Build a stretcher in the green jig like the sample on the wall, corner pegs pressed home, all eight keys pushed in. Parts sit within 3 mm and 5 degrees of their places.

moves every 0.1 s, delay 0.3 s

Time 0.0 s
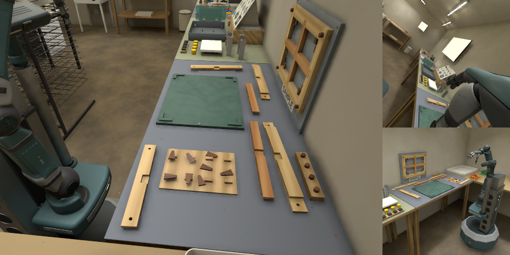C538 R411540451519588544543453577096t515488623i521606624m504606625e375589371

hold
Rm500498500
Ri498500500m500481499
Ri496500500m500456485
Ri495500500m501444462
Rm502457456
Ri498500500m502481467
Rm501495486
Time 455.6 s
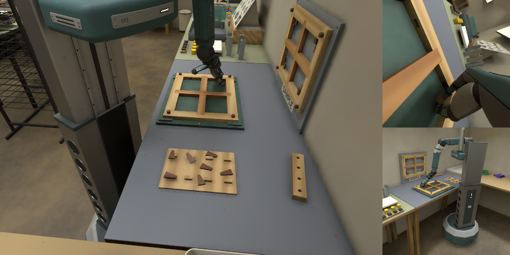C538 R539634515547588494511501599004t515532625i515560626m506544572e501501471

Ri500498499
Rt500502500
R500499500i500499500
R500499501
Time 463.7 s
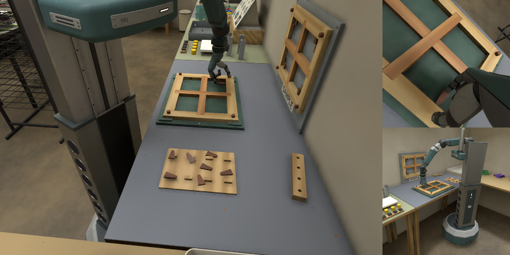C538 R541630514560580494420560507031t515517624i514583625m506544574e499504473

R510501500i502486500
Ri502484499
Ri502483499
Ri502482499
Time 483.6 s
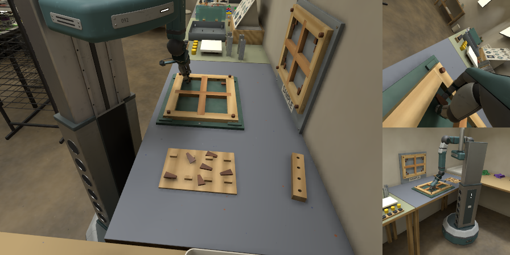C538 R496634518523597498510500599006t515532624i515561625m507544572e481494483

hold
R499500501
R498500501
R498500500
R498500499
R498500500500500500500
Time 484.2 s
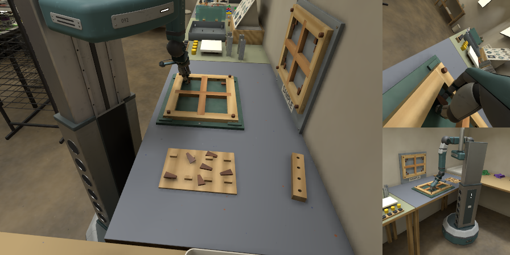C538 R495635519523597498510500600006t515532624i515561625m507544572e481495483

hold
hold
hold
hold
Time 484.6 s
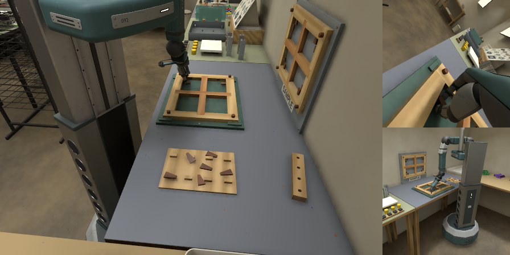C538 R494635519522597498510500600005t515532624i516561625m507544572e481495484

R500499501500499499500
R499499501500497498500
R499499501500495497500
R499500500500495496500
R499500500500495496500
R498501500500495496500
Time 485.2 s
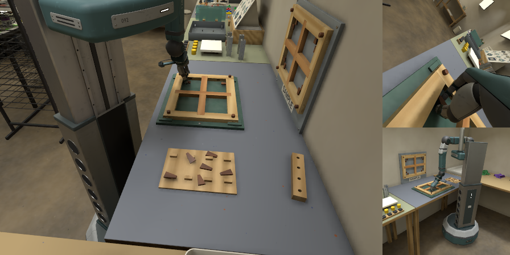C538 R494634519525597498506500600005t515532624i516561625m507544572e480495484

R498501500500496497500
hold
R499500500
R499500500
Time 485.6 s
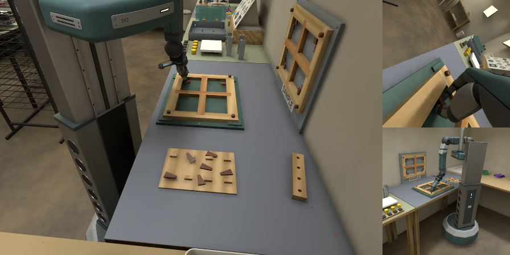C538 R494635519530595500499500600005t515532624i516561625m507544572e479495484

hold
hold
R499500500
hold
R498500500
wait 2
R499500500500500500500
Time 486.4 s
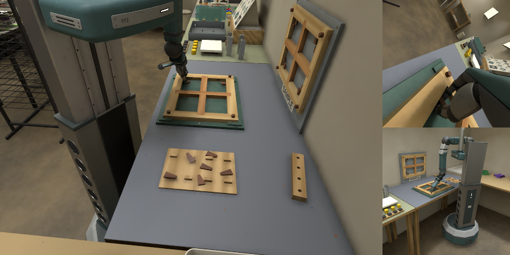C538 R493635519530595500498500600005t515532624i516561625m507544572e479495484

hold
hold
hold
hold
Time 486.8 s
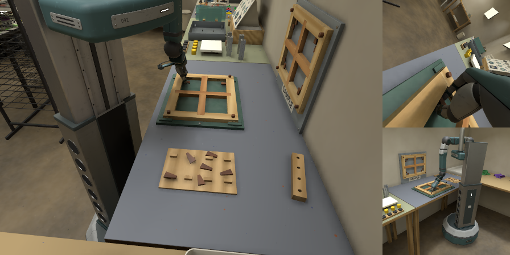C538 R493635519530595501498500600005t515532624i516560625m507544572e479495484

Rt500498500i500503500m500500501
Rt500496500i500505500m500500502
Rt500495500i500506500
hold
Ri499503500
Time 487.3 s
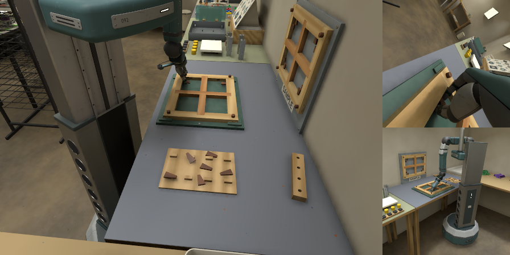C538 R493635519530595501498500600007t515531624i516562625m507544573e479495484

R499495500
R499486500
R501482500499504504500
R503486500497512510500
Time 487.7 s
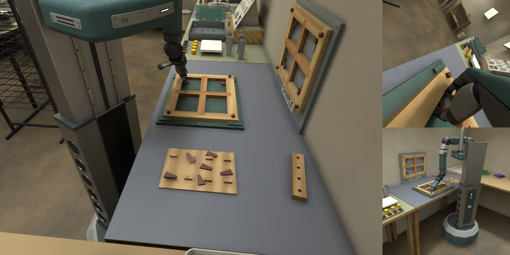C538 R493634519530595500498500600013t515527624i515567625m507544574e479495484

R505492501496518515500
R505495502495522517500
R505497502494524518500
R506497502494526517500
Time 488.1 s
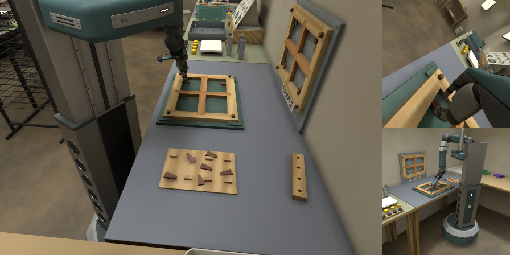C538 R493628519518598494513504599013t515527624i515567625m507544574e480487483

R506497501494526516500
R506498500494526515500
R505498500494527514500
R505498500494527513500
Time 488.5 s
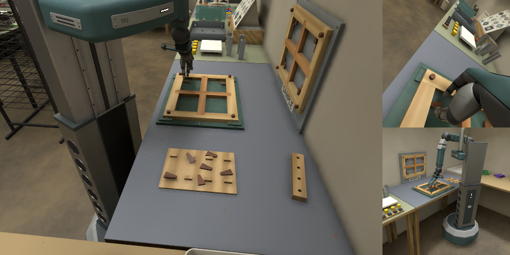C538 R494627520488598485546519587013t515527624i515567625m507544574e482485482

R505498500493528513500
R505498499492528512500
R504498498492528511500
R504498498492528509500
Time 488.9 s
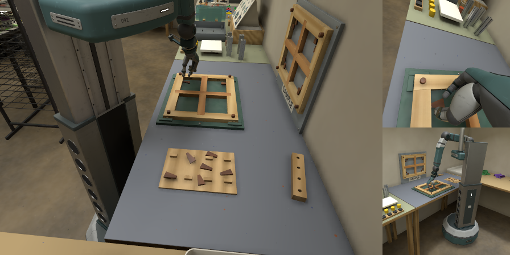C538 R495626520462592487570537560013t515527624i515567625m507544574e485484481

R504499499492528508500
R503499499491528508500
R502498498491525506500
R502498499493519504500
